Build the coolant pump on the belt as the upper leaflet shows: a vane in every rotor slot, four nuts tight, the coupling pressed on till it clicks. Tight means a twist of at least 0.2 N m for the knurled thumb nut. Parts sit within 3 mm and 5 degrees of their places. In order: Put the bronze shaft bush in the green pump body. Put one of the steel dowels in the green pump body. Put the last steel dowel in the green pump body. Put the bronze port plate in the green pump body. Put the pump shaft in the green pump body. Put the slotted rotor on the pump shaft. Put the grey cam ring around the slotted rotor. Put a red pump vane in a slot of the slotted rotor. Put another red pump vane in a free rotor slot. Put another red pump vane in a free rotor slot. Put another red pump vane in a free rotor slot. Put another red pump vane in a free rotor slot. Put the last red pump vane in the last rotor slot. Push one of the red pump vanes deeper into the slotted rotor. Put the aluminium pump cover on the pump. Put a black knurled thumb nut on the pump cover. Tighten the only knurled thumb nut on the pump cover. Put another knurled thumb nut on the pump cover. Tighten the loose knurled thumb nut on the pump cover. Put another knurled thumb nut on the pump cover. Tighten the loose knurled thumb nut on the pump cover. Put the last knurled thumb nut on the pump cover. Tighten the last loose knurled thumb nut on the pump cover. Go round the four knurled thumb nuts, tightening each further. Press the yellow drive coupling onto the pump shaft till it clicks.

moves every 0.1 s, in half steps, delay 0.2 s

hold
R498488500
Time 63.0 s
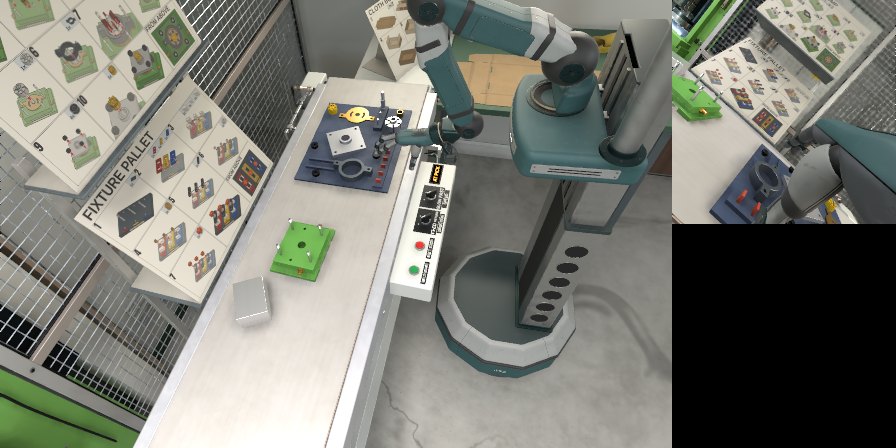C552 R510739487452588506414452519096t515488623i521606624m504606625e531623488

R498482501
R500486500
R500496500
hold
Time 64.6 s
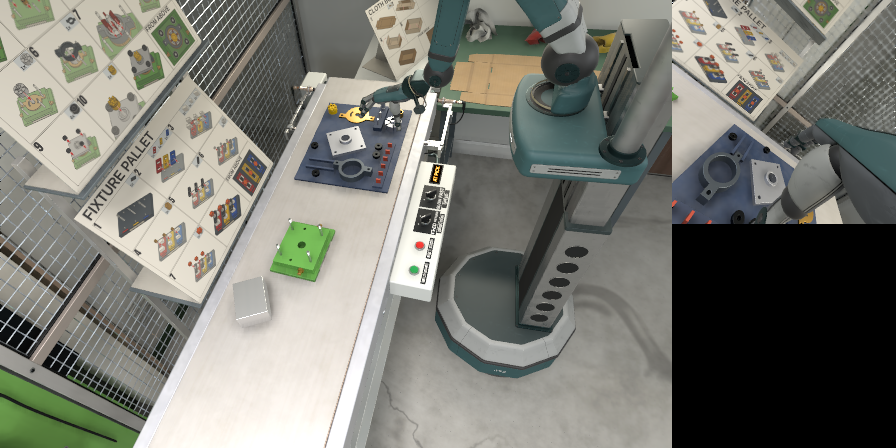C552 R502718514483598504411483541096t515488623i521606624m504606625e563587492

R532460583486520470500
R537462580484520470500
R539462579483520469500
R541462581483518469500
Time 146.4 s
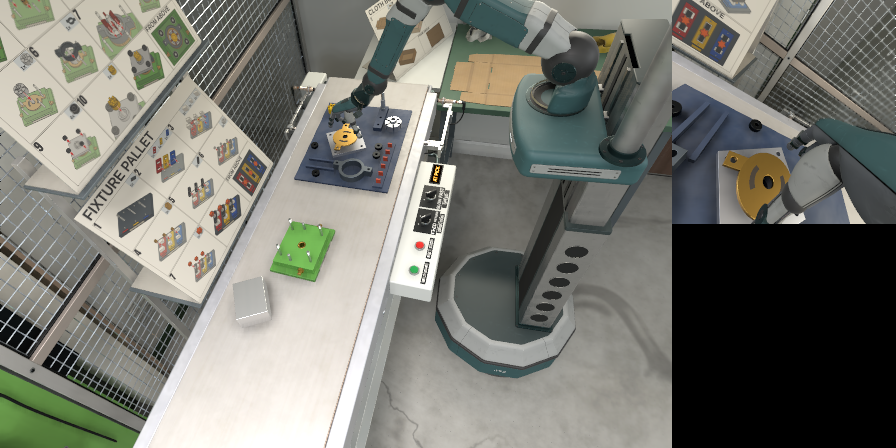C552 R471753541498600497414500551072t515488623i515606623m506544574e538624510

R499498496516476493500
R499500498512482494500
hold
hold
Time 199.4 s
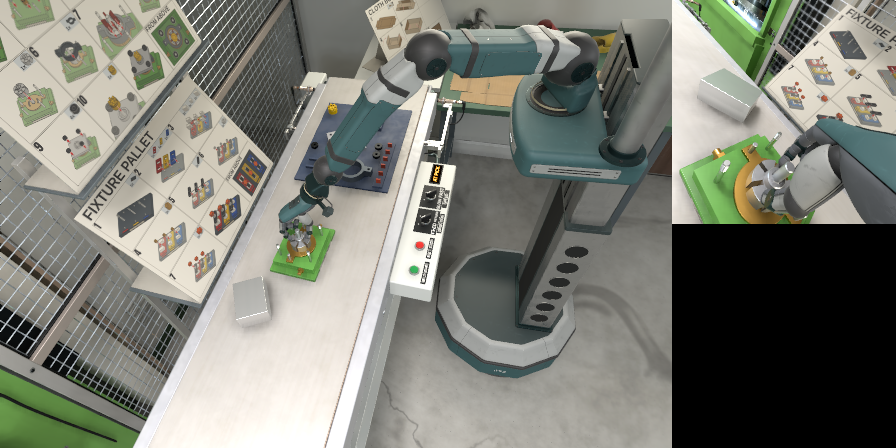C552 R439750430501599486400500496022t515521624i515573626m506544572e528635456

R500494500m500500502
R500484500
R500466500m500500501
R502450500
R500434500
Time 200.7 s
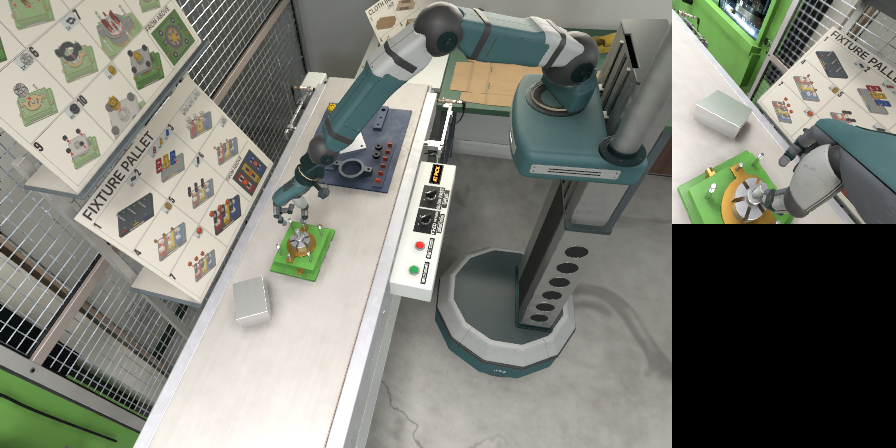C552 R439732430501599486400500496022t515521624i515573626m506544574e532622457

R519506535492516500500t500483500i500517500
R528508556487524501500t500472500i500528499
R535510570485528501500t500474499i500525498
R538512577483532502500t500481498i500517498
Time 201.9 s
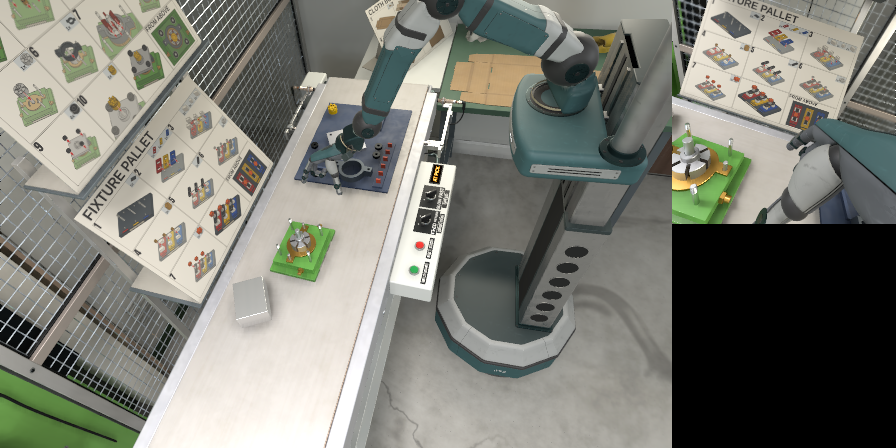C552 R458736468478590463414500551072t515488623i515605624m506544574e536611475

R544522584485532511500
R546532585487532511500
R548542585487532513500
R546548585489532514500
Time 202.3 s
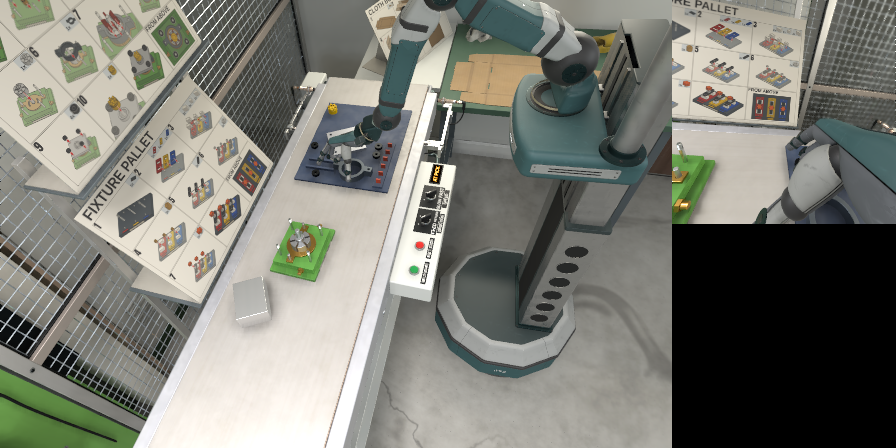C552 R467740485462584461428500569072t515488623i515605624m506544574e535614484

R544550582489530514500
R539544569491526512500
R531534552493520511500
R517518531
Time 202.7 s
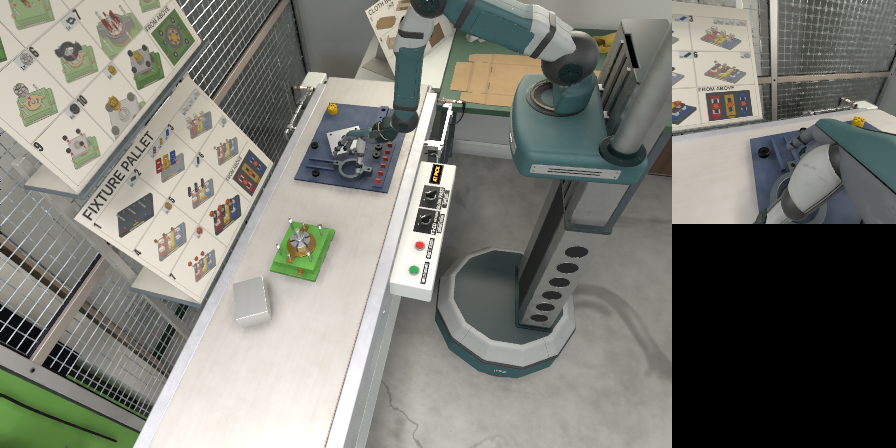C552 R475749501446576464444501583072t515488623i515605624m506544574e532624494

R505506514
hold
hold
R500500502500500500500
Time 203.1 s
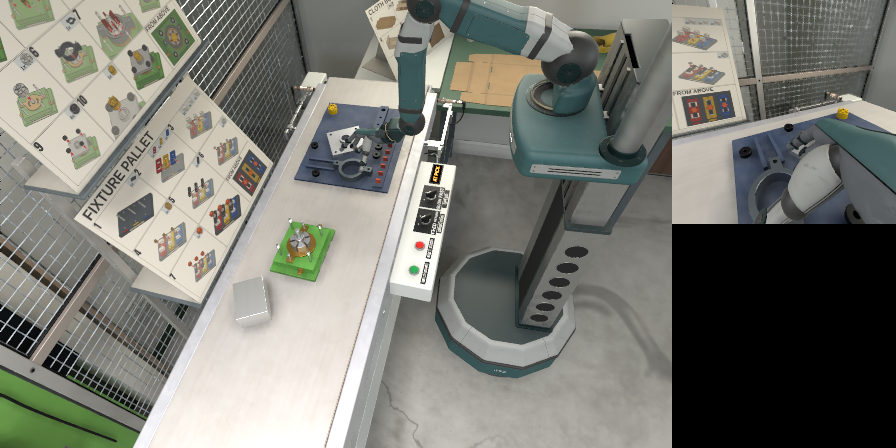C552 R477752504443574465448500585072t515488623i515605624m506544574e532627497

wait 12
R500516502503498497500
R498530501503496495500
R498538501
R500540500500498498500
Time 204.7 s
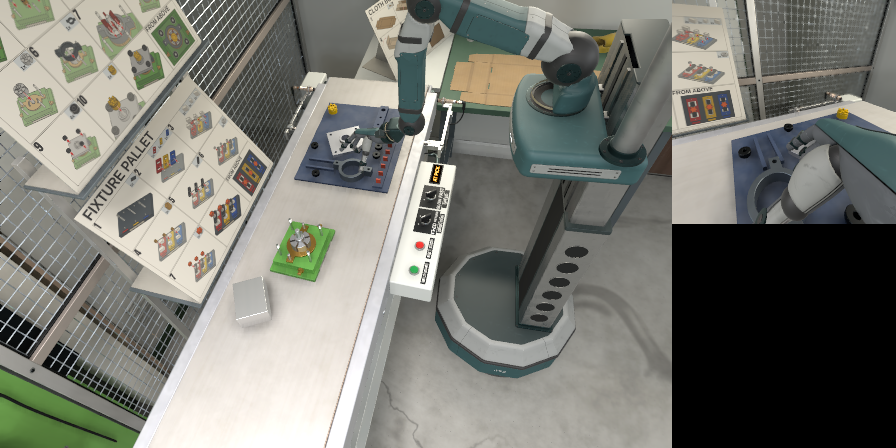C552 R477754505444576466447500585072t515488623i515605624m506544574e531629498

R502534500
R502524500
R502514500500500500500
hold
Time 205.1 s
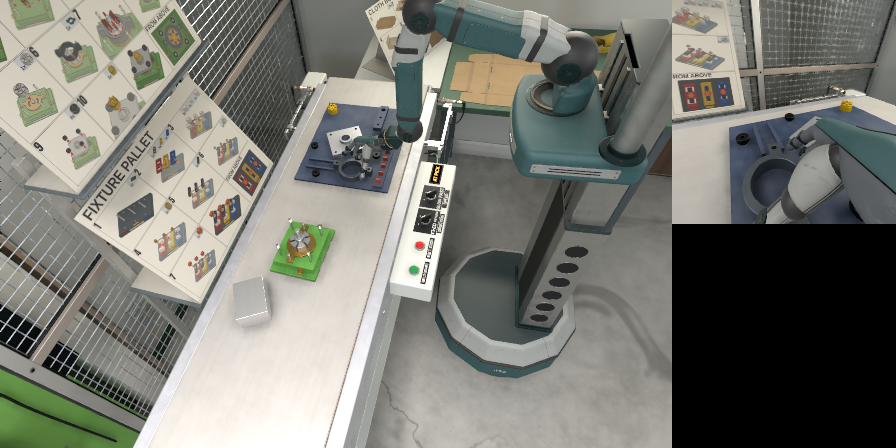C552 R477761505446577466447500584072t515488623i515605624m506544574e529635498

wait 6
Rt500503501i500498501
Rt500509502i500489502
Rt500507502i500490502
Rt500506501
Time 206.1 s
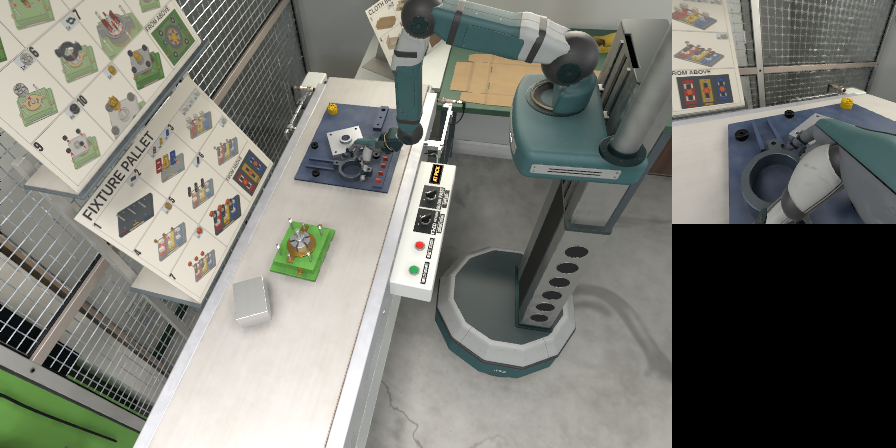C552 R477762505446577466447500585070t515489623i515605624m506544574e529636498

Rt500503500i500496500
Ri500501500
Rt500499500i500499500
Rt500516502i500482501m500500498
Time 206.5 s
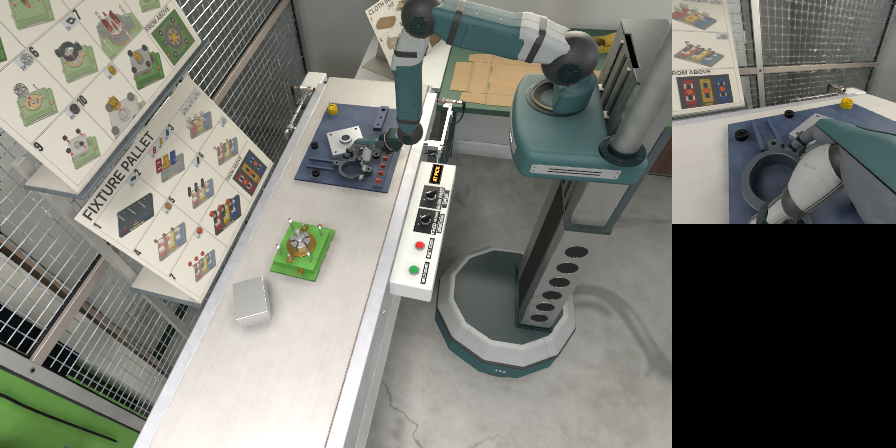C552 R477762505446577466447500585058t515496625i515595626m506544574e529636498

Rt501534500i502464498m500500497
Rt502544497i503455495m500500497
Rm500500497
Rt502543496i503456494m500500497
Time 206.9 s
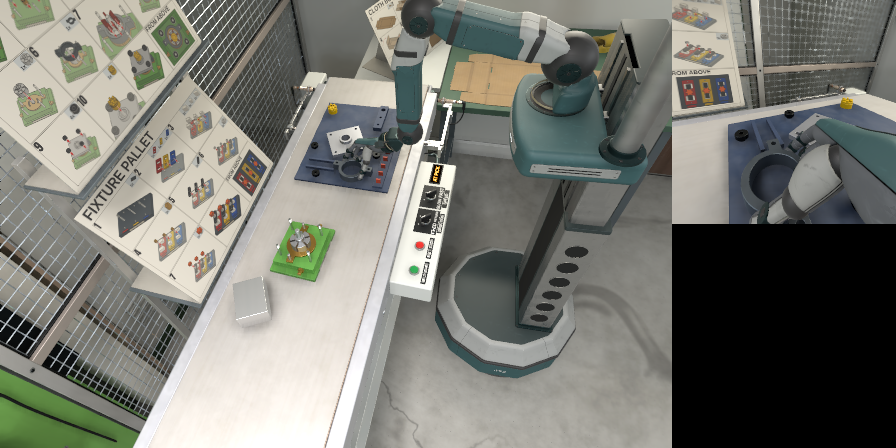C552 R477762505446577466447500585054t515499625i515593626m506544572e529636498

Rm500500497
Rm500500497
hold
Rm500500497
R500492502
R500478502m500500497
R499458506
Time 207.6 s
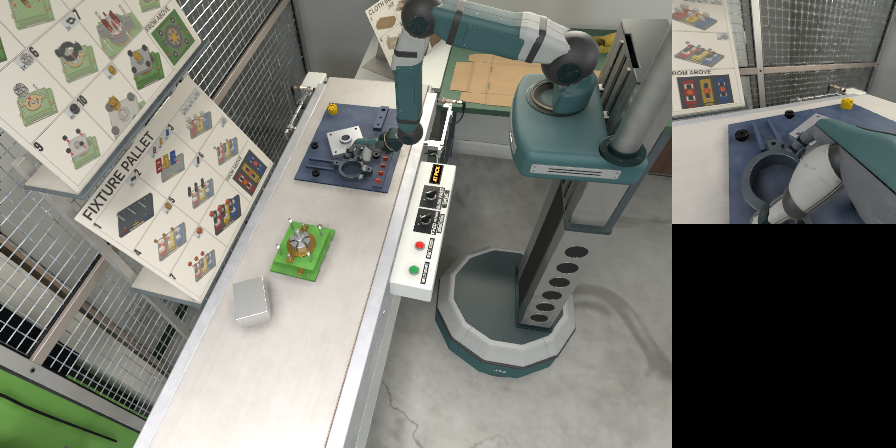C552 R477762505446577466446500584054t514500625i514593626m506544566e529636498

R499442512500502500500
R497444538500508500500m500501498
R493462572500514500500
R488480596500518500500
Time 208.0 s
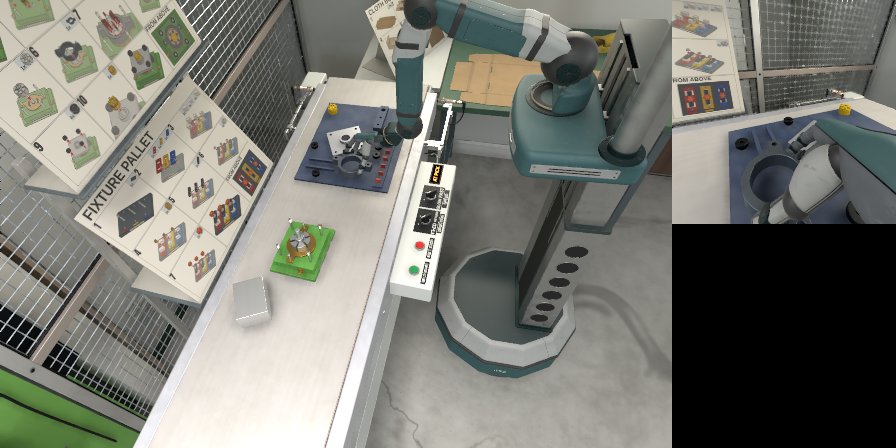C552 R477754507446577466448500585054t514499625i513593626m506544564e532627499

R486492604500518500500
R488496604500518500500
R490500603502518500500
R493510583502514500500
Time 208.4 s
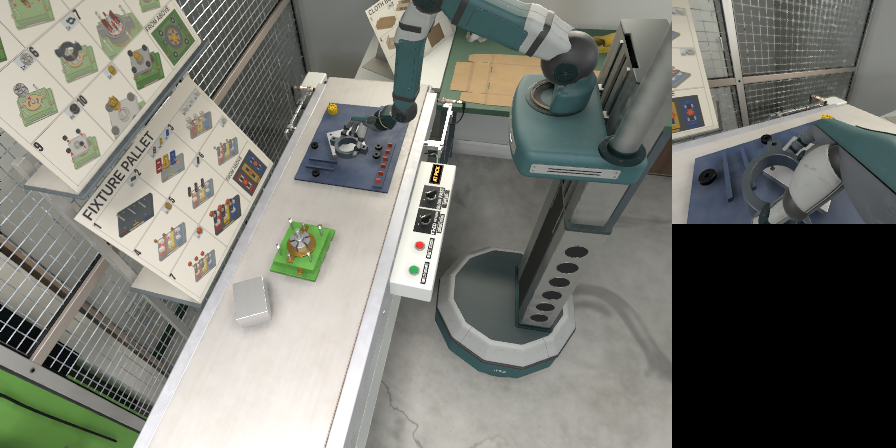C552 R474751523442577472457501590055t513499625i513593626m506545562e535626506

R497524555
R500524527500504500500
hold
hold
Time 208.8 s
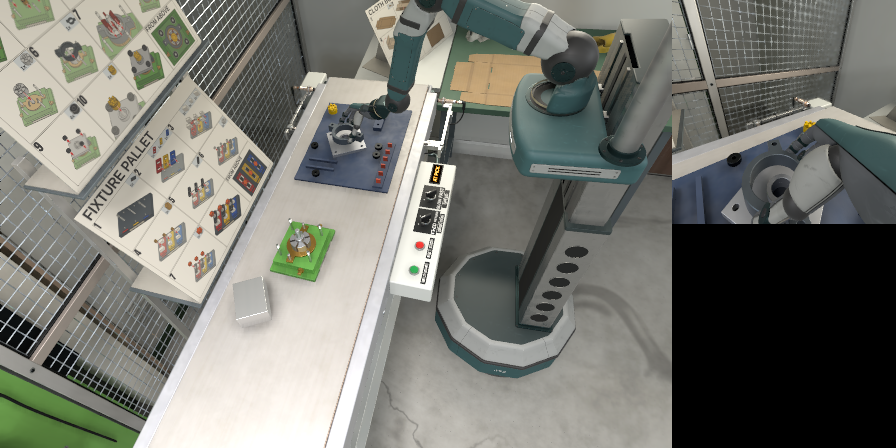C552 R472755540440577478466500594055t513499625i513593625m506545562e537632514

hold
hold
R502496500
hold
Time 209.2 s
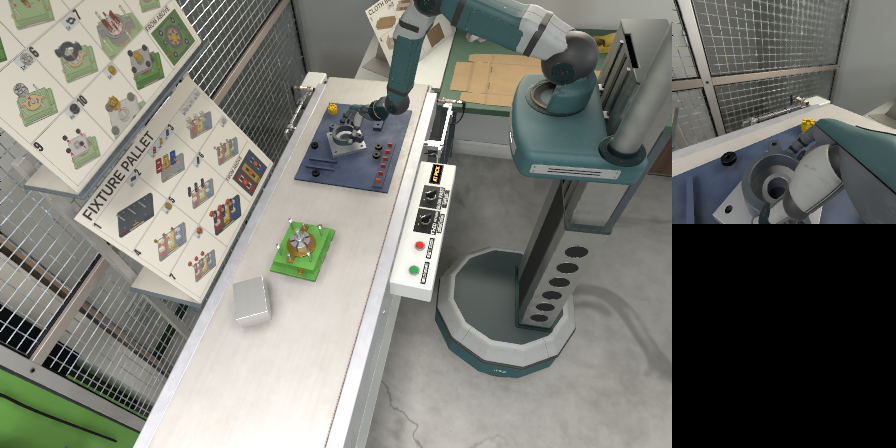C552 R472756541440577478466500594055t513499625i513593626m506545562e537633514

R504494499
hold
hold
hold
R500506500t502542496i506456494
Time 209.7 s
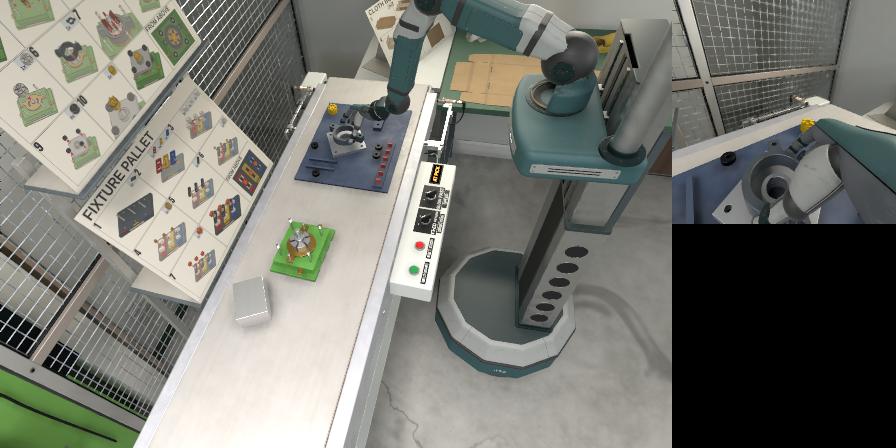C552 R472755541440577478466500594055t513499625i513593626m506545562e537632514

R500514500
R500516500
R502512500
R502504500t506542497
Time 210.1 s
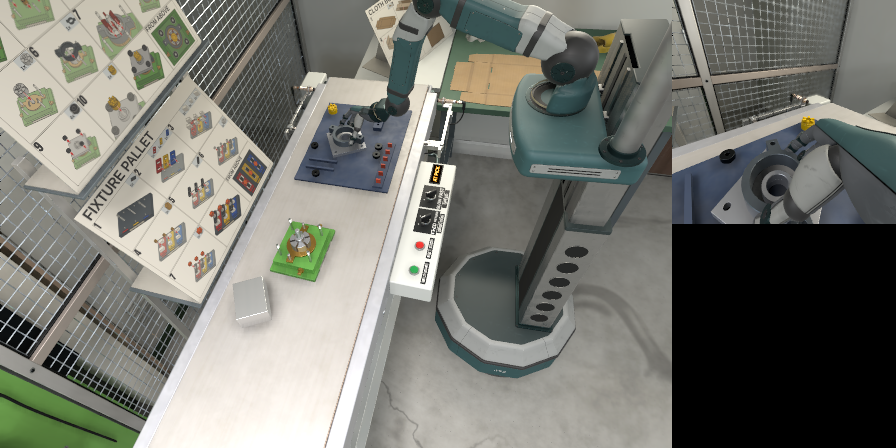C552 R472758541440577478466500594054t511500625i516593626m506545562e536635515

hold
hold
hold
R500496500503496495500t506543497
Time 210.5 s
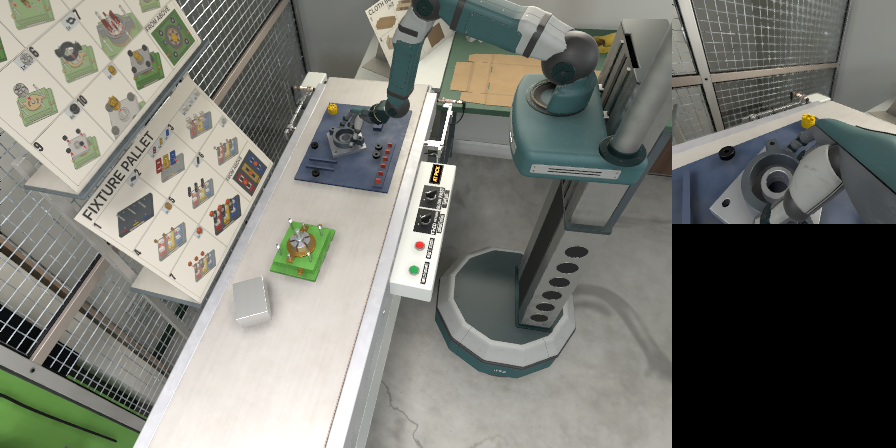C552 R472759541440577478466501594055t512499625i516593626m506545562e536636515

R500496502507490487500
R498494501509484479500
R498494501512480476500
R496492499514478475500
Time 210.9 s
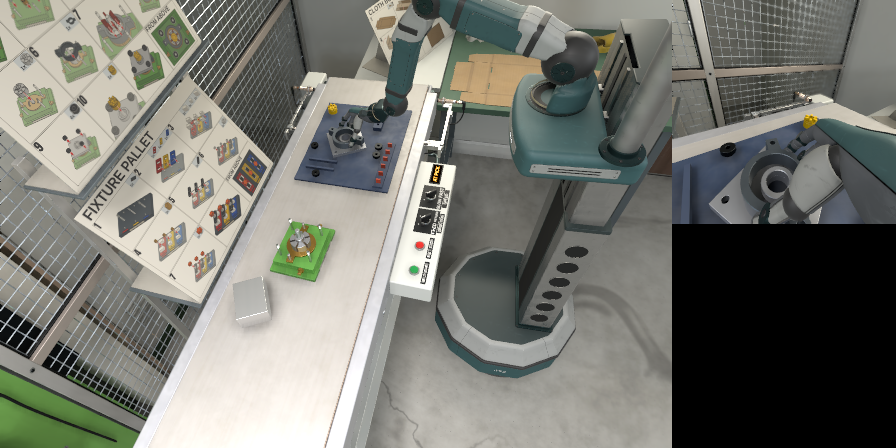C552 R472759541448582477460500592055t514499625i516593626m506545562e537634514

R496492501514476475500
R496492501514474476500
R498496500516474477500
R496494499515472479500
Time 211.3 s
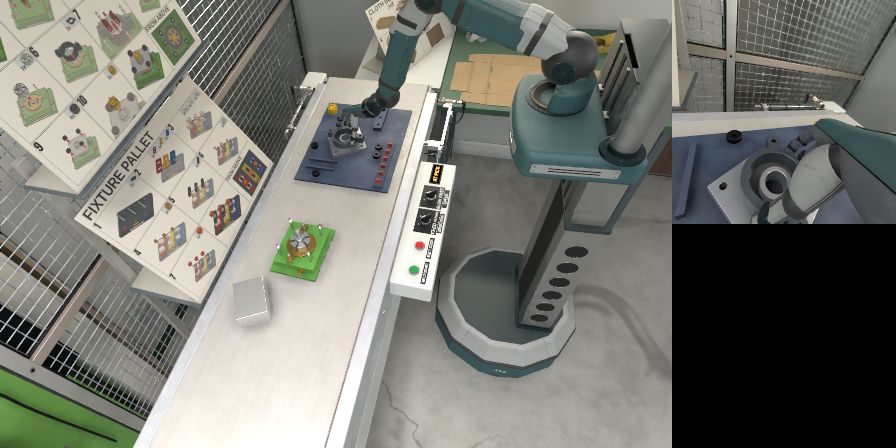C552 R472759541467592479445500584054t515499625i516593626m506545562e537631513

R497494497517472481500
R497494497517470481500
R497496497517470481500
R497496497518470484500
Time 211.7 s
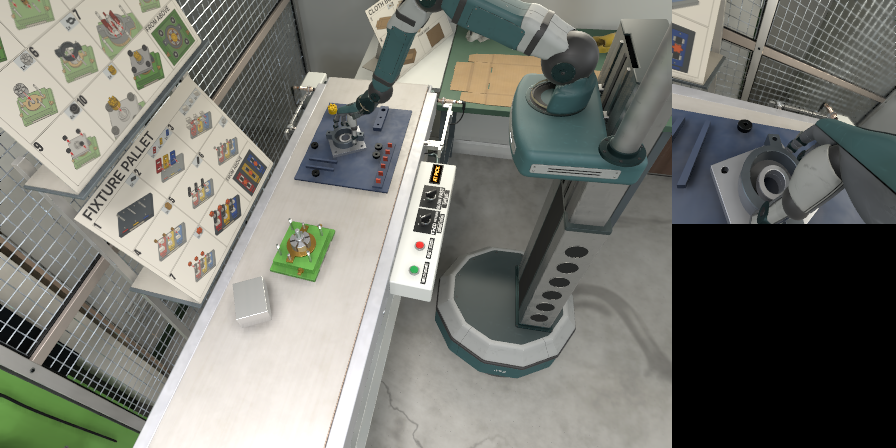C552 R471759541484598485429500570054t516500625i516593626m506545562e537629512

R499496498518470486500
R499496498517470488500
R499496498519470488500
R499498496519468490500
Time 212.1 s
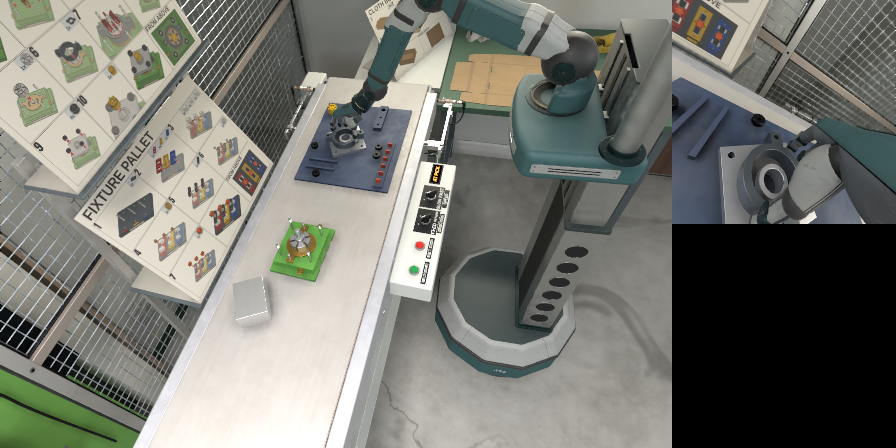C552 R471758541497600495415500553054t516500626i516593626m506545562e537629511

R499498496521468490500
R501498496521468490500
R501498496520470492500
R501498496522470495500
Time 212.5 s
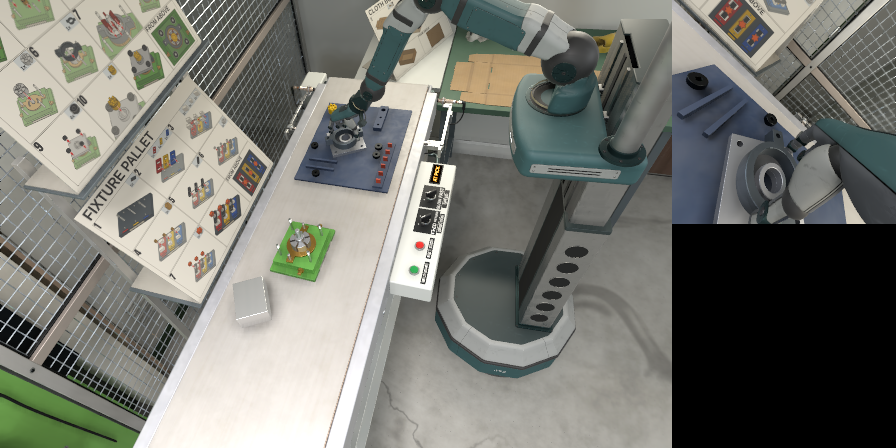C552 R471758541503600508406500535054t516500626i516593626m506545562e536629510

R501498496522472495500
R502498499517478496500
R502498499513484497500
hold
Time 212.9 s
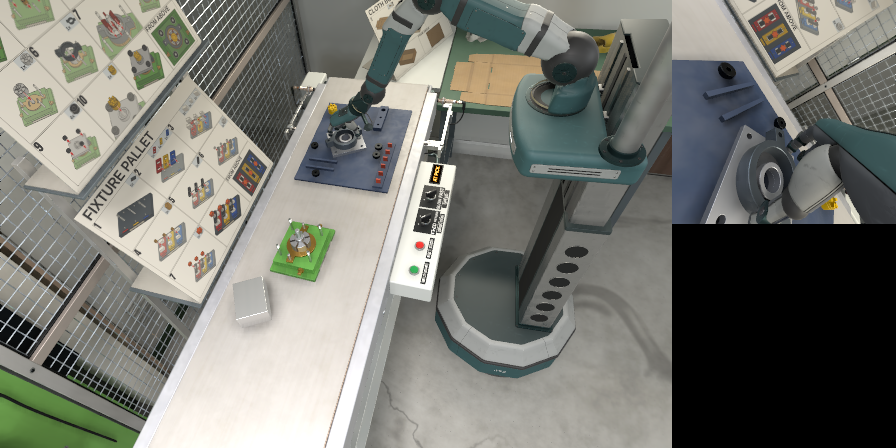C552 R471758540503597524401500514054t517500626i516593626m506545562e536629509

hold
hold
R502500500t500521501i500477500
Rt501500500i500500501
Rt500498500i500502500
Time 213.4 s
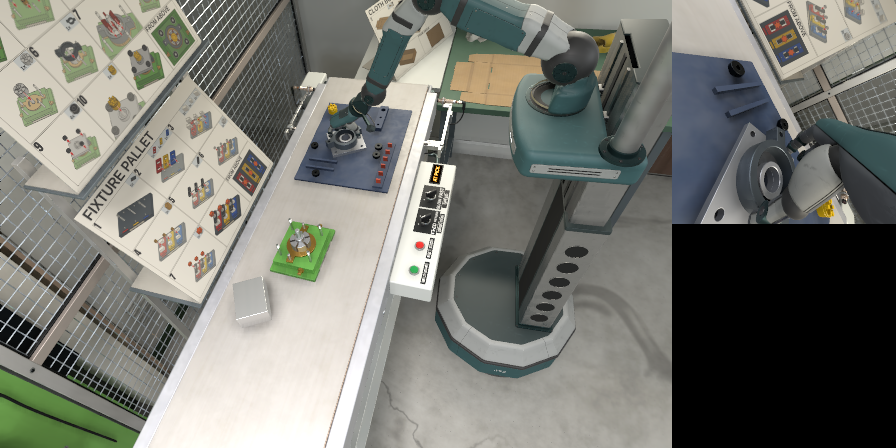C552 R471758540503596527401500510054t517500626i516593626m506545562e535629509

R501498502t500497500i501504500
Rt499493499i501510498m500499503
Rt498491498i500511497m500499507
Ri499507498m500499509
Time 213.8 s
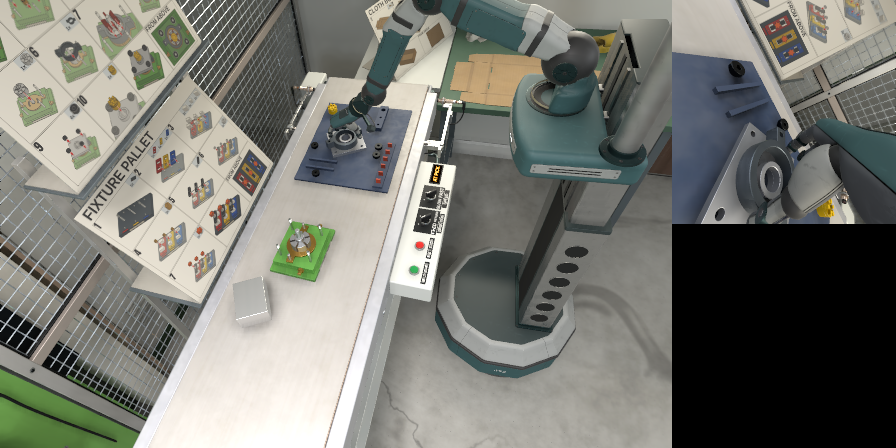C552 R471758540503596527401500510060t517496625i516597626m506545562e536629509

Rm500499507
Rm500500505
hold
hold
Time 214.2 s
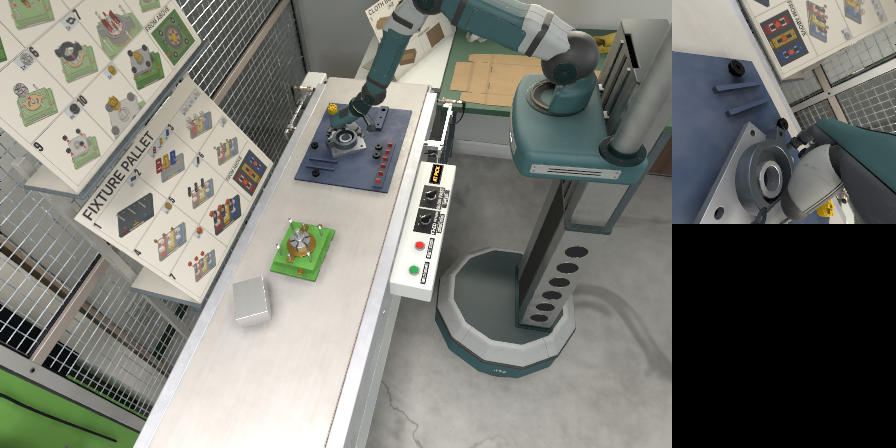C552 R471758540503596527401500510072t515488623i515606623m506543572e536629509

Rm500500501
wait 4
R500492500
R500480500
R500472500498504501500
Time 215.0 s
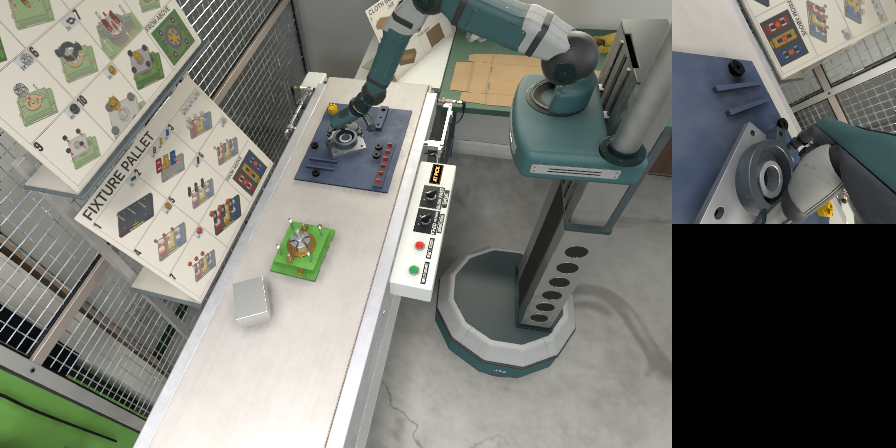C552 R471758540503596527401500510072t515488623i515606624m506543574e536628509

R500472502489512502500
R501480504483522502500
R499488504479528503500
R501496504478530505500
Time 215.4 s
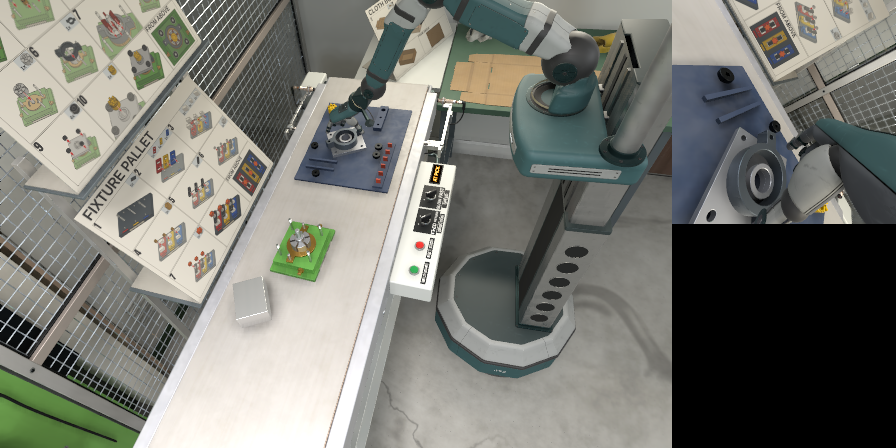C552 R471753540504598521402500519072t515488623i515606624m506543574e537624508

R501498504480530508500
R501498504480532508500
R501500504479532510500
R501500504479532510500
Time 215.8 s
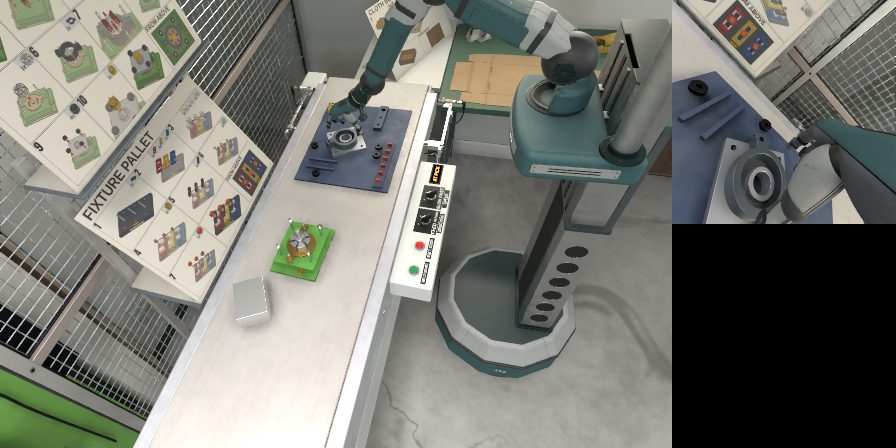C552 R471752541502600505408500540072t515488623i515606624m506543574e538624510

R503500503481532512500
R503500503483532512500
R505500503482532514500
R505500503482530514500
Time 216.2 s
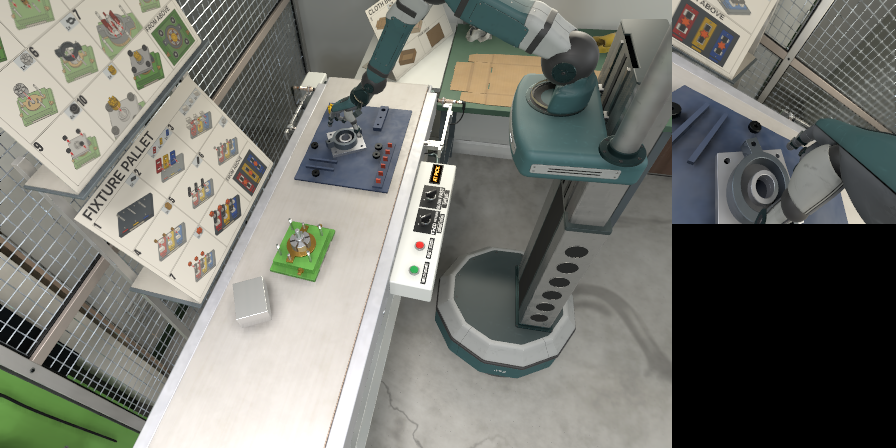C552 R471752541493599491420500560072t515488623i515606624m506543574e539624511

R503500503484530517500
R504500501483530519500
R506502501483528519500
R504502501488524518500
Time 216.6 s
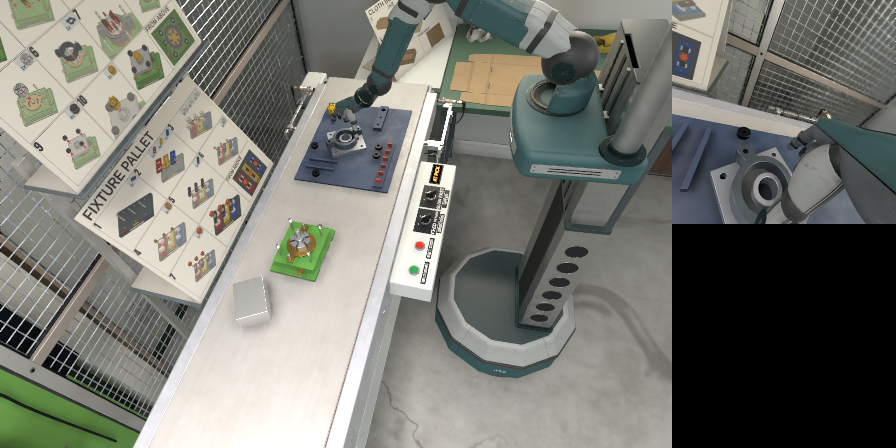C552 R472752541479596482435500576072t515488623i515606624m506543574e539624512

R504502501490520516500
R502500500493514511500
R502500500497506505500
hold
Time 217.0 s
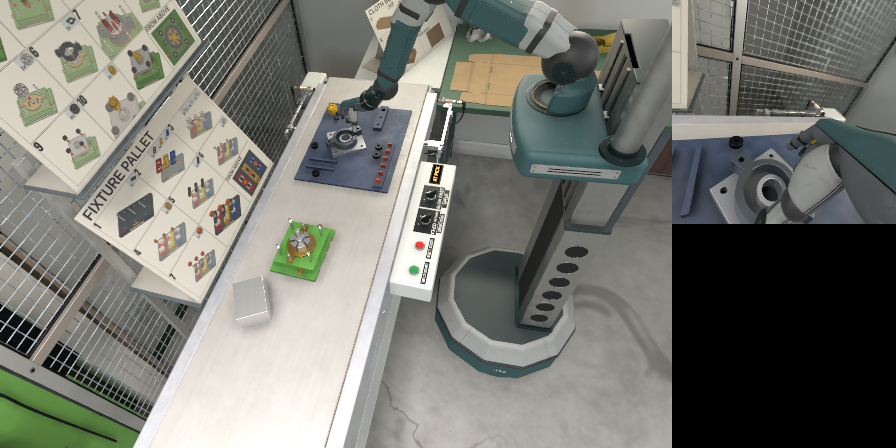C552 R472752541465591478447500585072t515488623i515606624m506543574e539625512

hold
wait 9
R501504496497504503500
R501512494494508507500
R502524492496508509500
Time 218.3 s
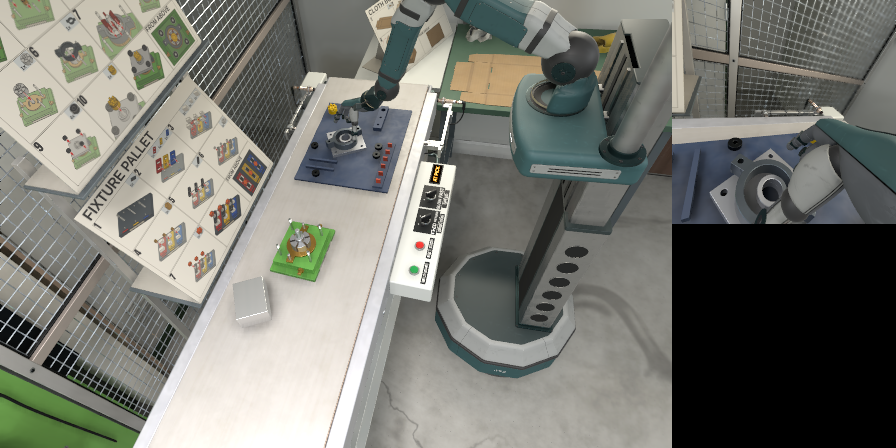C552 R472752541464591478448500585072t515488623i515606624m506543574e539625512

R501532494496506507500
R501532496
R500524498500502502500
R500514500
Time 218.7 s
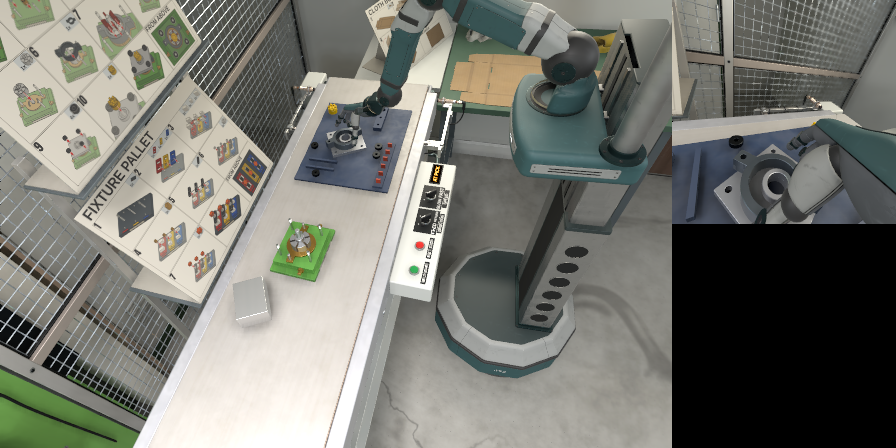C552 R472756539459588477452500588072t515488623i515606624m506543574e537629513

hold
hold
hold
hold
